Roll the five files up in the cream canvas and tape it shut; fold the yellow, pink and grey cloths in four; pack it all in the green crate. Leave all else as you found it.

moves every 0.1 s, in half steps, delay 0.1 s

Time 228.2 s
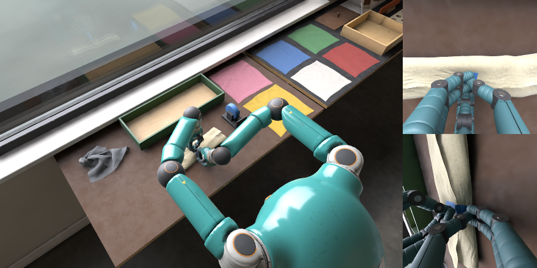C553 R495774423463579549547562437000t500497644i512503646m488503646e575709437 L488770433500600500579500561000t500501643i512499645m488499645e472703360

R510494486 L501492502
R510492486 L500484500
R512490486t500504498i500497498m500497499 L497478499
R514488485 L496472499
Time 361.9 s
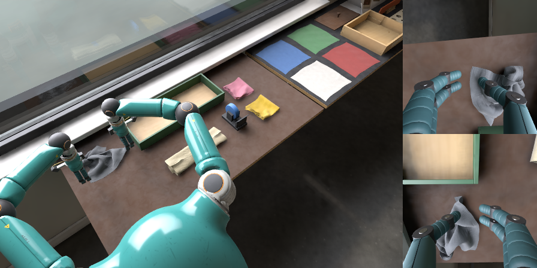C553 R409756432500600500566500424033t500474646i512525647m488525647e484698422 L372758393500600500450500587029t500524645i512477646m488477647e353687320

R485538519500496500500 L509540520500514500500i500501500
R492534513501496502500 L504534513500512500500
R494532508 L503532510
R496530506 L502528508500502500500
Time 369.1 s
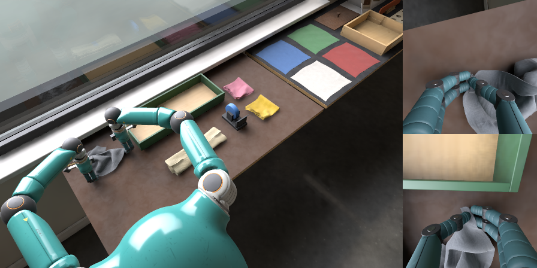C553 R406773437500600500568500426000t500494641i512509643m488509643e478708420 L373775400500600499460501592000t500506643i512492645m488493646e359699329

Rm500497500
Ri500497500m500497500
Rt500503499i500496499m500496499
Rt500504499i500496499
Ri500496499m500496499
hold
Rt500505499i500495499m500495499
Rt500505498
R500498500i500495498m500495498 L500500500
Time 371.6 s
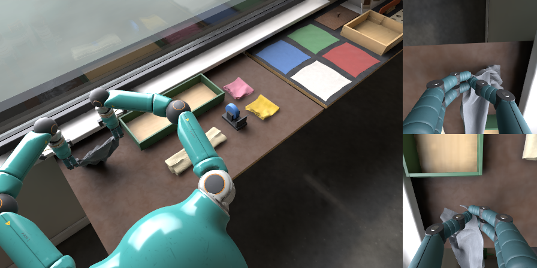C553 R403739431500600500564500423000t500496643i512506645m488507645e476692419 L363740397500600500445500584000t500506643i512494645m488493646e356683322

R493440498 L485438500500496500500
R495438497500502500500 L488436502500494500500
R496436499 L488436502500494500500
R494434500500502500500 L490436501500496500500
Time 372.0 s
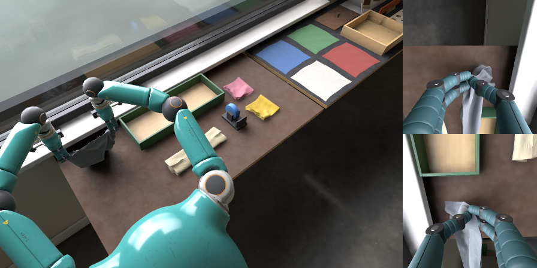C553 R402725430500600500563500422000t500496643i512506645m488507645e474685417 L361726397500600500442500581000t500506643i512494645m488493646e357677322

R492436501 L490436501501496502500
R494438502 L490440503501496502500
R495448504 L493448504498496501500
R495460504 L495458504498496501500
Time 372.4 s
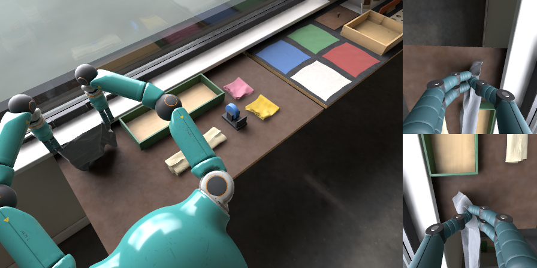C553 R401711431500600500562500422000t500496643i512506645m488507645e469677412 L358712397500600500439500579000t500506643i512494645m488493646e361671324

R497474503e495478485 L496474501
hold
R500498500500502500500
hold
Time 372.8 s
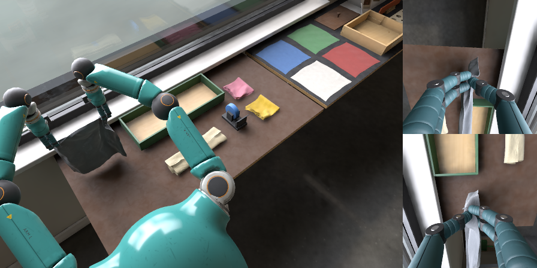C553 R400707431500600500562500422000t500496643i512506645m488507645e467673409 L358707397500600500438500579000t500506643i512494645m488493646e364669325

R500500500
L500500500
hold
hold
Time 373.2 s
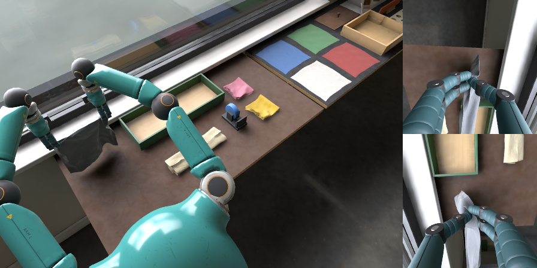C553 R400707431500600500562500421000t500496643i512506645m488507645e467673409 L358707398500600500438500579000t500506643i512494645m488493646e364669325

hold
hold
hold
hold
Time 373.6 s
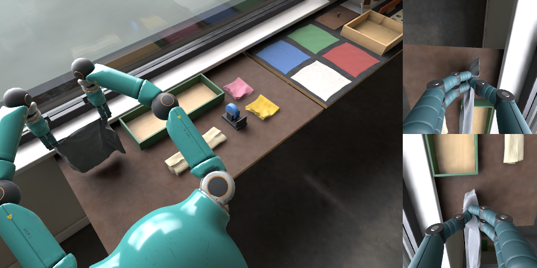C553 R400707431500600500562500421000t500496643i512506645m488507645e467673409 L358707398500600500438500579000t500506643i512494645m488493646e364669325

hold
hold
hold
hold
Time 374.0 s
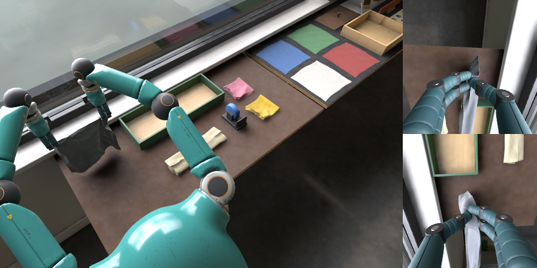C553 R400707431500600500562500421000t500496643i512506645m488507645e467673409 L358707398500600500438500579000t500506643i512494645m488493646e364669325

hold
hold
hold
hold
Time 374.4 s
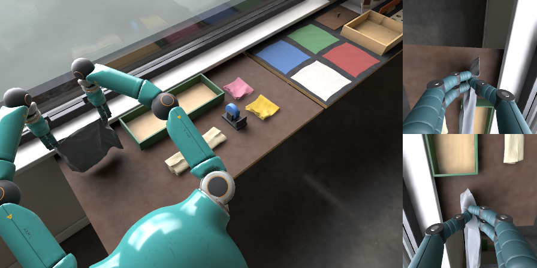C553 R400707431500600500562500421000t500496643i512506645m488507645e467673409 L358707398500600500438500579000t500506643i512494645m488493646e364669325

hold
hold
hold
hold
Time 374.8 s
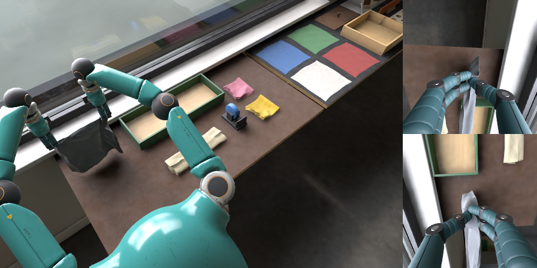C553 R400707431500600500562500421000t500496643i512506645m488507645e467673409 L358707398500600500438500579000t500506643i512494645m488493646e364669325

hold
hold
hold
hold
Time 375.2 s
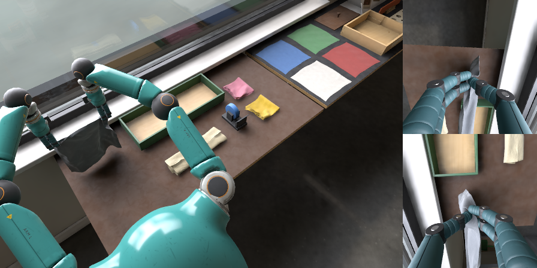C553 R400707431500600500562500421000t500496643i512506645m488507645e467673409 L358707398500600500438500579000t500506643i512494645m488493646e364669325

hold
hold
hold
hold
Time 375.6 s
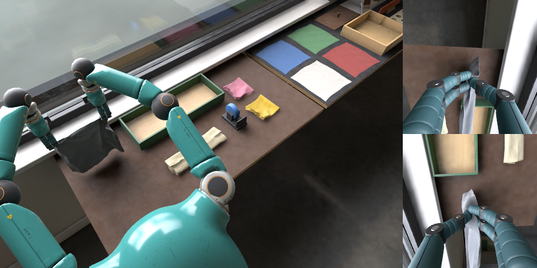C553 R400707431500600500562500421000t500496643i512506645m488507645e467673409 L358707398500600500438500579000t500506643i512494645m488493646e364669325

hold
hold
hold
hold
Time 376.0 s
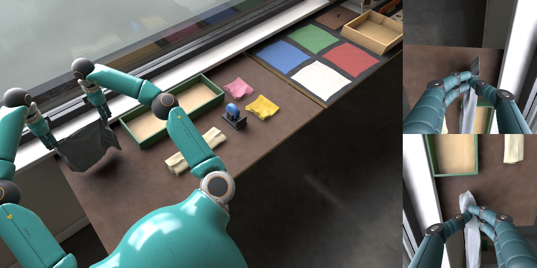C553 R400707431500600500562500421000t500496643i512506645m488507645e467673409 L358707398500600500438500579000t500506643i512494645m488493646e364669325

hold
hold
hold
hold
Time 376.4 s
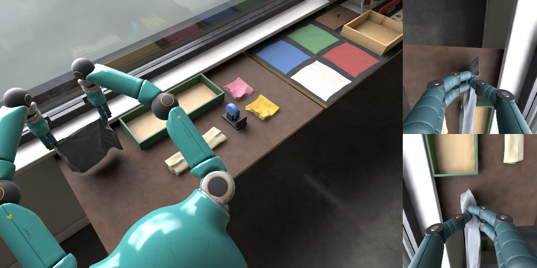C553 R400707431500600500562500421000t500496643i512506645m488507645e467673409 L358707398500600500438500579000t500506643i512494645m488493646e364669325

hold
hold
hold
hold
